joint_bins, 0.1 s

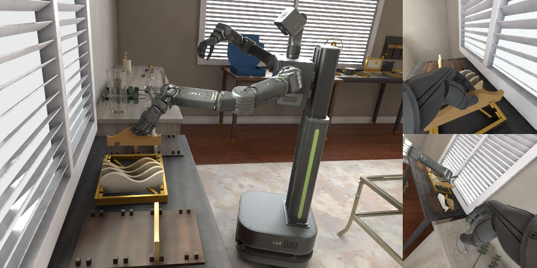R joints 110 47 -81 107 101 -55 11, 498 -55 1124, 16 23 -96, 55 79 28, 26, tips 13 20 104, 18 59 105, 3 59 105, -11 59 102, -23 60 92. L joints 71 54 -66 59 21 -71 132, 655 597 919, 66 24 -71, 28 -96 -7, 7, tips 12 -27 105, 18 -47 105, 3 -47 105, -11 -47 102, -23 -46 91. Torso joints 618. Base. Camera 247 1631 1331, 14 -92 -36, -98 -17 6

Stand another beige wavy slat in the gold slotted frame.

128 128 128 128 128 128 128 82 128 128 128 128 128 128 128 128 128 128 128 128 128 128 128 128 124 129 119 132 131 125 0 128 128 128 128 128 128 128 128 128 128 128 128 128 128 128 128 128 128 128
